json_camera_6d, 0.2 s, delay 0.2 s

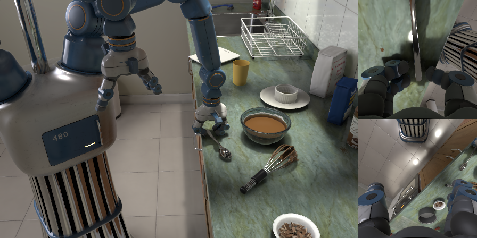R -119 -60 821, 3 84 54, 80 -34 49, 115, tips 0 -72 116, 15 70 117, -15 70 117. L 113 43 1235, 3 84 54, -96 17 -23, 26, tips 0 25 108, 15 -23 109, -15 -23 109. Camera 720, -3 -84 -54
{"right": {"position": [-0.119, -0.060, 0.821], "rotation": [-0.595, -0.420, 0.686, 0.803, -0.339, 0.489], "gripper": 0.115, "thumb": [0.000, -0.072, 0.116], "index": [0.015, 0.070, 0.117], "middle": [-0.015, 0.070, 0.117]}, "left": {"position": [0.113, 0.043, 1.235], "rotation": [0.284, 0.511, -0.811, -0.958, 0.174, -0.226], "gripper": 0.026, "thumb": [0.000, 0.025, 0.108], "index": [0.015, -0.023, 0.109], "middle": [-0.015, -0.023, 0.109]}}

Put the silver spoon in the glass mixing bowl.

{"right": {"position": [-0.119, -0.060, 0.821], "rotation": [-0.595, -0.419, 0.686, 0.803, -0.339, 0.489], "gripper": 0.115, "thumb": [0.000, -0.072, 0.116], "index": [0.015, 0.070, 0.117], "middle": [-0.015, 0.070, 0.117]}, "left": {"position": [0.112, 0.045, 1.236], "rotation": [0.285, 0.511, -0.811, -0.958, 0.174, -0.226], "gripper": 0.026, "thumb": [0.000, 0.025, 0.108], "index": [0.015, -0.023, 0.109], "middle": [-0.015, -0.023, 0.109]}}
